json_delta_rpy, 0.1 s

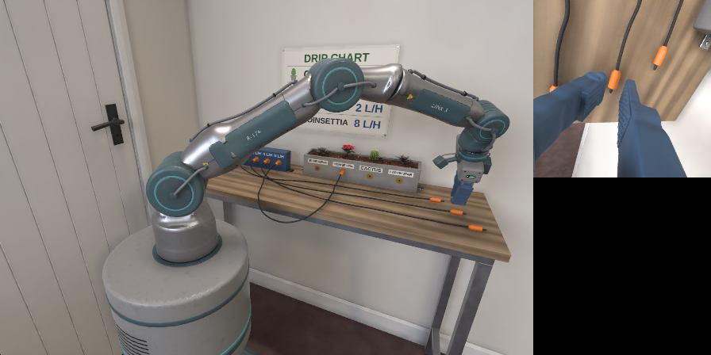R 534 -586 70, 37 1 -93, 93 8 37, 19. Base. Camera -389 -491 432, 80 48 -37, 51 -86 -1

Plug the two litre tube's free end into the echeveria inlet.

{"arm": {"position": {"x": 4.9, "y": -0.6, "z": -11.4}}}
